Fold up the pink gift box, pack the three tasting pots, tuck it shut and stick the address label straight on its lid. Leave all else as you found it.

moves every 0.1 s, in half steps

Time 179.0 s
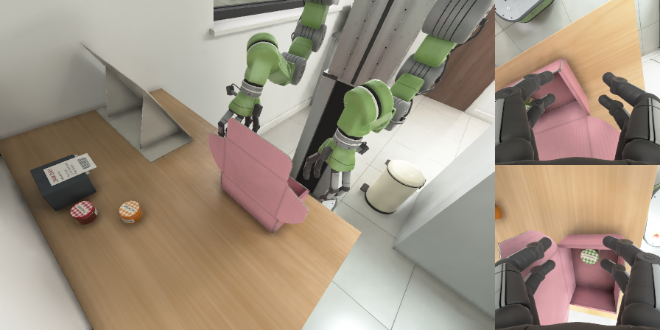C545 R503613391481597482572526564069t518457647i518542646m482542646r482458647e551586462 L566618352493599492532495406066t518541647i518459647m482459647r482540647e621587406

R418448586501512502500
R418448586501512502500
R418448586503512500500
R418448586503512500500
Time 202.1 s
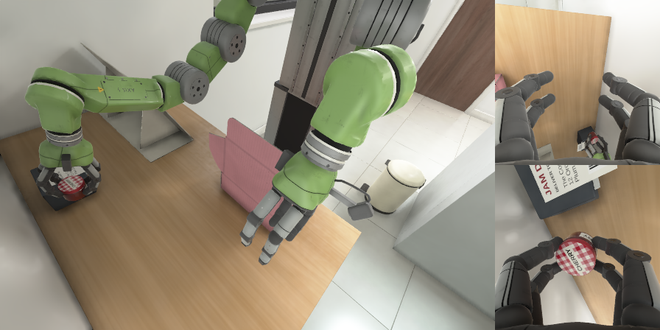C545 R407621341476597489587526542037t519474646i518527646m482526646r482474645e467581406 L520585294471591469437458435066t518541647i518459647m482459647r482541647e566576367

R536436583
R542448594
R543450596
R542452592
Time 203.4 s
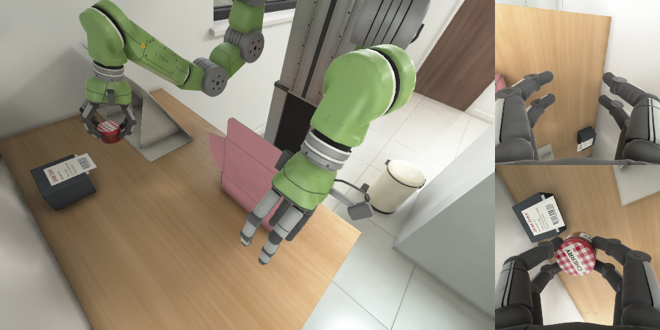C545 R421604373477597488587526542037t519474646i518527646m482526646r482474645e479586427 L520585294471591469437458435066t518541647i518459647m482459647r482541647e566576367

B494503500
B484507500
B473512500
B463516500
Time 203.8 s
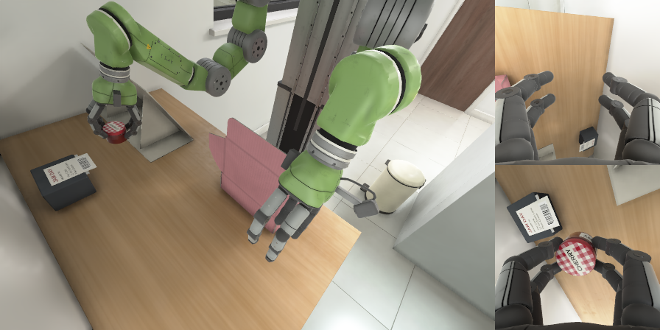C545 R425604375477597489587525542037t519474646i518527646m482526646r482474645e486586430 L525585296471591469437458435066t518541647i518459647m482459647r482541647e572576370

B454521500
B446524500
B442526500
B440527500
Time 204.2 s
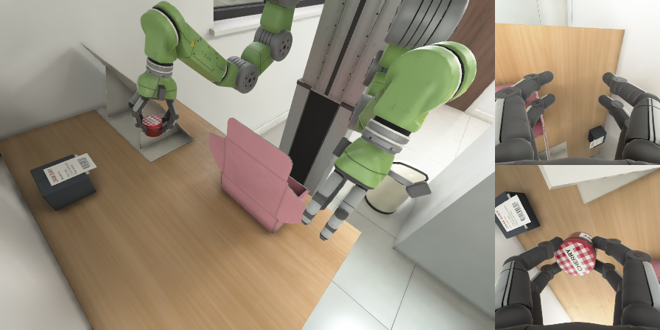C545 R446603383477597488587526542037t519474646i518527646m482526646r482474645e508586439 L545585305471591469437457435066t518541647i518459647m482459647r482541647e595576379

B440527500
B442526499
B446524499
B452522500
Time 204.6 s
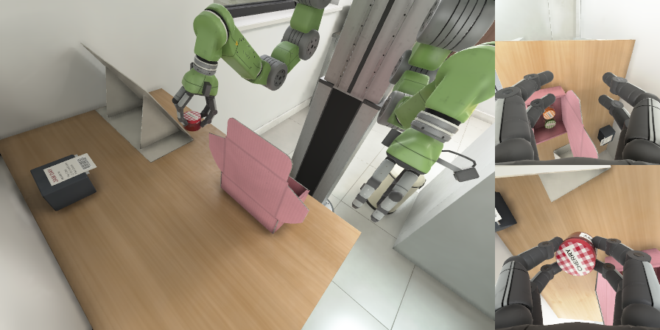C545 R474603395476596488587526542037t519474646i518527646m482526646r482474645e533586449 L574585316470590469437457435066t518541647i518459647m482459647r482541647e620576388

B460518500
B469513500
B480509500
B491504500
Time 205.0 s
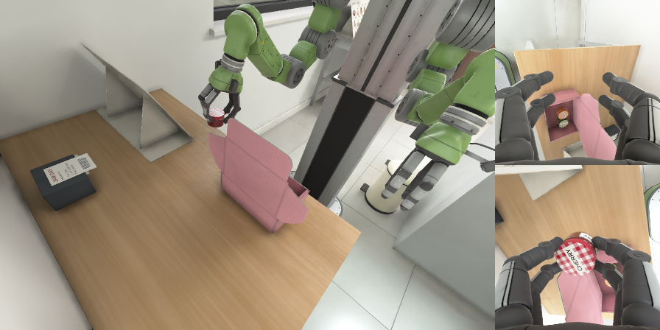C545 R489603400476596488587527542037t519474646i518527646m482526646r482474645e547586454 L588584321470590469437457435066t518541647i518459647m482459647r482541647e634576394

hold
hold
hold
hold
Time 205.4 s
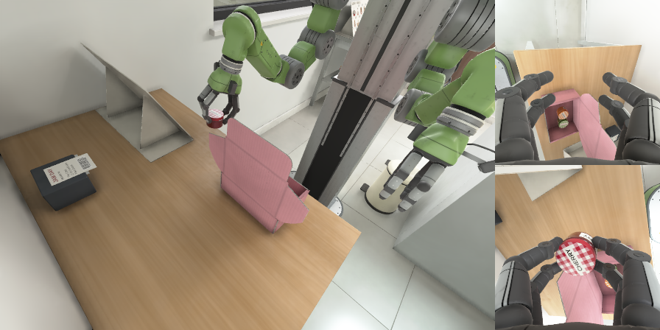C545 R488604400477597489587526542037t519474646i518527646m482526646r482474645e547586454 L587585321471591469437458435066t518541647i518459647m482459647r482541647e634576394

hold
hold
hold
hold
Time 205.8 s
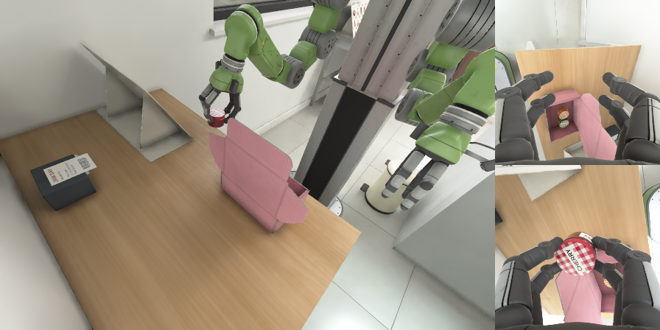C545 R489603401476596488587526542037t519474646i518527646m482526646r482474645e547586455 L588585322471590469437457435066t518541647i518459647m482459647r482541647e634576394

hold
hold
R517502488500498500500
R538508473500494500500e514502494
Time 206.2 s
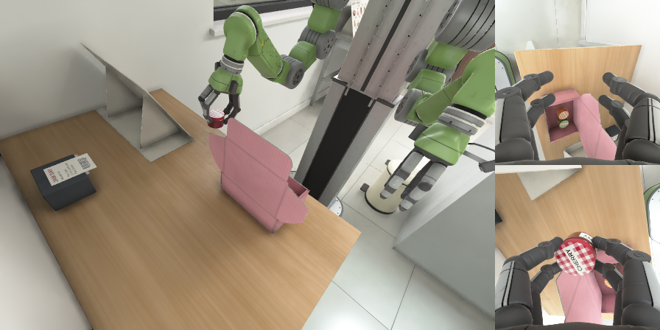C545 R489604400477597489587526542037t519474646i518527646m482526646r482474645e548586454 L588585322471591469437458435066t518541647i518459647m482459647r482541647e634576394

R560518450500488500500e527500493 Le500500500
R576524434500486500500e528506486
R585528424500484500500e529510478
R587530420500482500500
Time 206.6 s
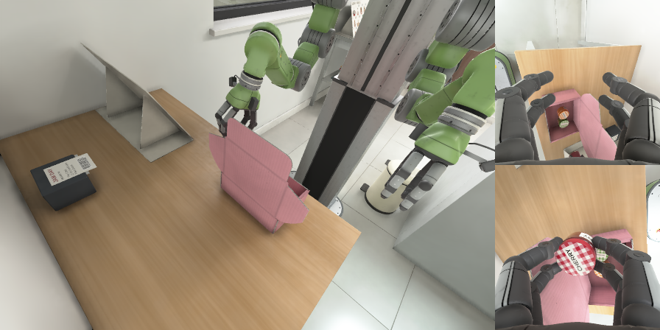C545 R504609386478597487582526551037t519474646i518527646m482526646r482474645e554587451 L588585322471591469437458435066t518541647i518459647m482459647r482541647e634576394

R587528420499482499500
R588528421499484499500
R590528423497482500500
R588530421497482500500
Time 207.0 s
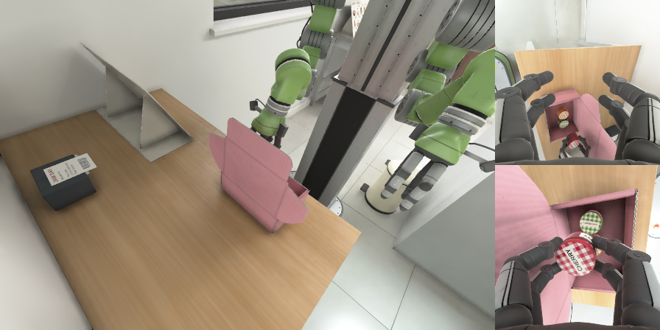C545 R521615371479597485576526560037t519474646i518527646m482526646r482474645e559589444 L588585322471591469437458435066t518541647i518459647m482459647r482541647e634576394

R587532423499482499500
R581540428499484499500
R556570451499490499500
R528598477497494500500
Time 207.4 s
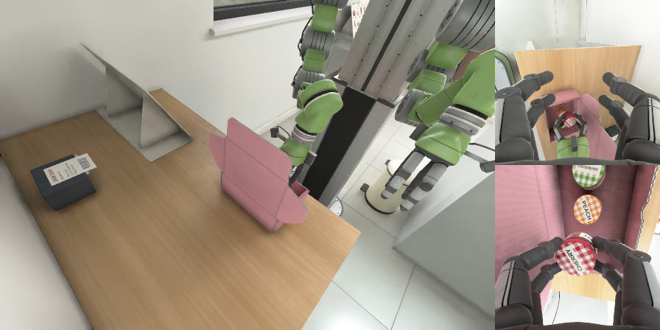C545 R538624355481597483568525568037t519474646i518527646m482526646r482474645e564590437 L588585321471591469437458435066t518541647i518459647m482459647r482541647e634576394

R508602494
R500588503i501479493r501518495
R499560504
R499536504t499510497i501484495m501484495r501514497
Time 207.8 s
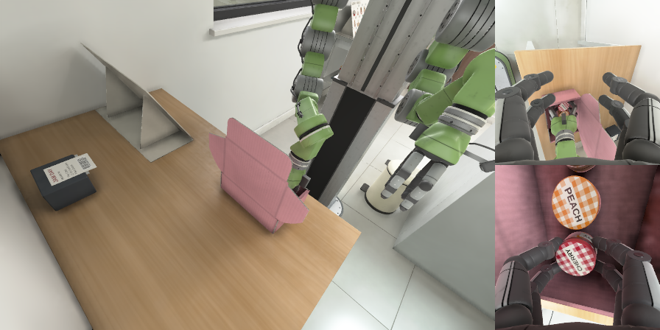C545 R541645353482597482567526569037t519474646i518527646m482526646r482474646e565595440 L588585322471591469437458435066t518541647i518459647m482459647r482541647e634576394

R497516503t500504499i500494499m500494499r500505499
Rt500499500i500501500m500501500r500499500
Rt500499500
Rt500499500i500502500m500502500r500499500
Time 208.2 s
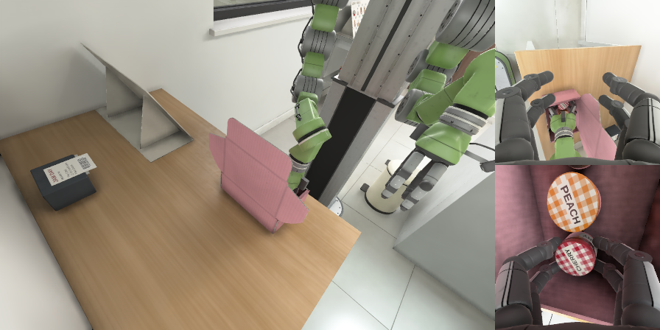C545 R541647353482597481567526569040t519472646i518528646m482527646r482472646e565595440 L588585322471591469437457435066t518541647i518459647m482459647r482541647e634576394

Rt500499500i500502500m500502500r500499500
Rt500495500i500506500m500507500r500495500
Rt500491500i500510500m500511500r500490500
R500498503i500508500
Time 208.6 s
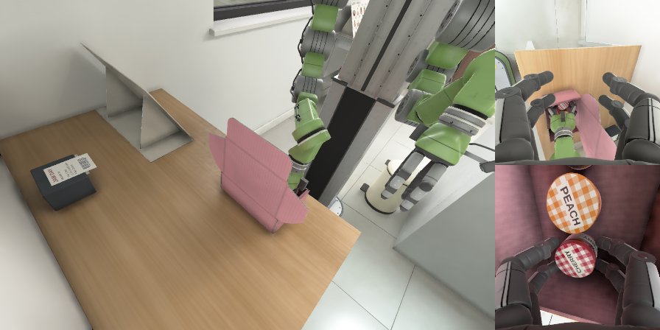C545 R540647353482597481567526569051t519466646i518534646m482534646r482467646e565595441 L588585321471591469437458435066t518541647i518459647m482459647r482541647e634576394

Ri500504500m500505500r500495500
Ri500501501
hold
hold
R500476503t499497500i500503500m500503500r500497500 L483498509506500497500t500494500i500506500m500506500r500494500
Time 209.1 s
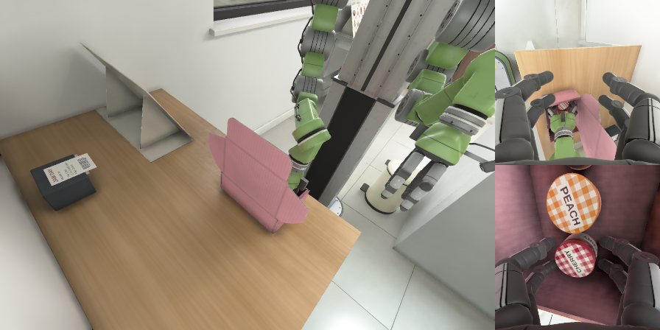C545 R540647353482597481567526569060t519462646i518538647m482538646r482462646e565595441 L588585322471591469437458435066t518541647i518459647m482459647r482541647e634576394

R500450503 L465500516510500493500t500489500i500511500m500511500r500489500
R499418501 L439502525517502488500t500488500i500512500m500512500r500488500
R494396506501500499500t500503500i500497500m500497500r500503500e497484489 L418502532524502487500t500488500i500512500m500512500r500488500e449458464
R479390521504500496500t500509500i500490500m500491500r500509500 L403502537528502483500t500495500i500504500m500505500r500496500
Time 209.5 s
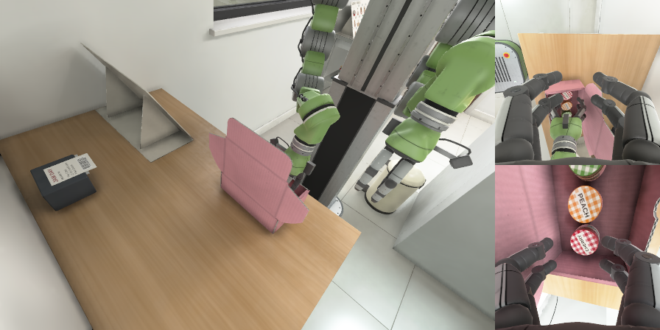C545 R540632354482596481567526569064t518460646i518540647m482541646r482460646e565592439 L577586326478596481434471431041t518528647i518471647m482471647r482529647e627570389

R459396539506500491500t500512500i500488500m500488500r500512500 L397504537529502481500t500490497i500514496m500515496r500486496
R441410557506500489500t500511500i500488500m500488500r500512500 L396504535528502483500t500497500i500502500m500502500r500498500
R430422572507500487500t500511500i500488500m500488500r500511500 L396506527527502484500t500498500i500502500m500502500r500498500
R426426576508500486500t500501500i500496499m500497500r500503500e475472506 L404512501521502490500t500488496i500517494m500517494r500483494e420454450
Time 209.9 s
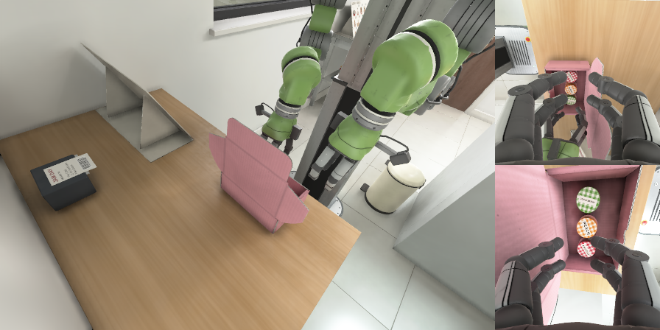C545 R527610366490598485569518570033t518476646i518524647m482525646r482475646e558586439 L552588333493600505430498428027t518522646i518478646m482478646r482522646e611556381

R425426574508500486500t500507499i500489497m500489498r500511498 L418518476513502496500t500499501i500500501m500501501r500500501
R424426569507500484500t500503500i500497500m500497500r500503500 L442520465t500493499i500509498m500510498r500491498
R426426573510498484500t500504499i500494499m500494499r500506499 L466514469t500506502i500492503m500492503r500508503
R423424570508498486500t500510497i500486496m500486496r500513496 L487506485t500504501
